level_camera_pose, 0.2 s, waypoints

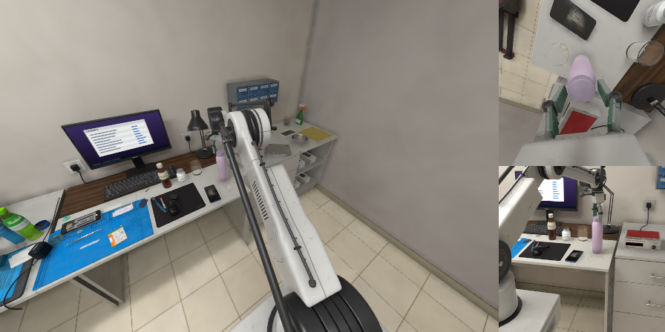R -186 573 893, 0 100 0, -93 0 37, 62. Camera 800, 0 61 80, 100 0 0
R454643473500600500407500537062

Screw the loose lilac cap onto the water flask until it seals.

R454643473500600500407500537022
